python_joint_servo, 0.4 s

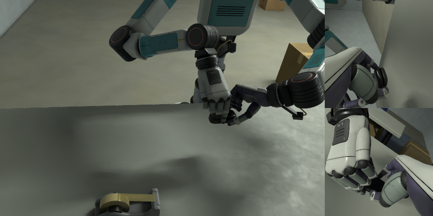R joints 38 42 -34 117 40 -82 46, 528 -155 126, -4 18 -98, 100 6 -3, 14, tips 15 27 122, 15 78 123, 7 33 77, -8 29 69, -17 31 61. L joints 76 10 -83 56 130 -79 -152, 525 -127 110, 11 -72 -68, 99 14 0, 19, tips 12 -17 121, 15 -69 123, 7 -33 77, -8 -29 68, -17 -31 61. Torso joints 351. Camera 1108 -426 583, -79 14 -59, 13 99 6
right.servo_j([0.669, 0.735, -0.602, 2.044, 0.694, -1.423, 0.796])
right.gripper.move(0.014)
right.move_thumb(0.015, 0.027, 0.122)
right.move_index(0.015, 0.078, 0.123)
right.move_middle(0.007, 0.033, 0.077)
right.move_ring(-0.008, 0.029, 0.069)
right.move_little(-0.017, 0.031, 0.061)
left.servo_j([1.328, 0.167, -1.451, 0.976, 2.269, -1.372, -2.660])
left.gripper.move(0.019)
left.move_thumb(0.012, -0.017, 0.121)
left.move_index(0.015, -0.069, 0.123)
left.move_middle(0.007, -0.033, 0.077)
left.move_ring(-0.008, -0.029, 0.068)
left.move_little(-0.017, -0.031, 0.061)
torso.move(0.351)

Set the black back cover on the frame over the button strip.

right.servo_j([0.666, 0.735, -0.603, 2.045, 0.692, -1.420, 0.797])
right.gripper.move(0.000)
right.move_thumb(0.016, 0.032, 0.121)
right.move_index(0.015, 0.073, 0.123)
right.move_middle(0.007, 0.033, 0.076)
right.move_ring(-0.008, 0.029, 0.068)
right.move_little(-0.016, 0.031, 0.063)
left.gripper.move(0.004)
left.move_thumb(0.014, -0.023, 0.121)
left.move_index(0.016, -0.064, 0.123)
left.move_ring(-0.008, -0.029, 0.067)
left.move_little(-0.016, -0.031, 0.062)
